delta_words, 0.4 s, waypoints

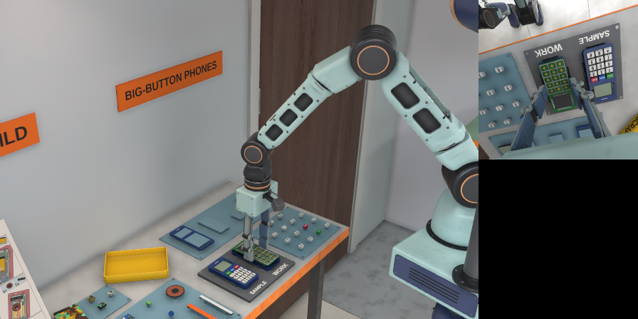R 46 859 1223, 0 100 0, -63 1 -78, 50. Base. Camera 898, 0 44 90, 100 0 0

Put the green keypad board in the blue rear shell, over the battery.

R down 4 tipaway 0 close 6 B500500500
